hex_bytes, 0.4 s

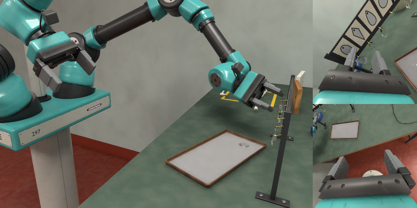R -193 143 596, 66 69 -28, -54 19 -82, 94. L 335 242 711, 57 16 -81, -56 80 -23, 42. Camera 377, 0 34 94, 100 0 0

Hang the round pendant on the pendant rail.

8008008008008008000008BB8847126CD73261697C
